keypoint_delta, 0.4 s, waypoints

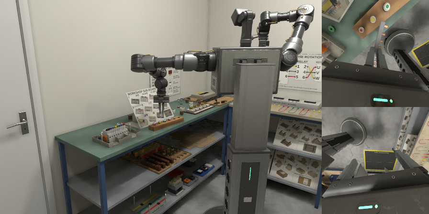R 748 105 1855, 0 100 0, 42 0 91, 110. L 0 485 1713, 0 100 0, 99 0 -10, 9. Base. Camera 635, 0 25 97, 100 1 0

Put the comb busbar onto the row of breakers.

R499499499501501500501501500 L432500458489500512512500487 B500500500
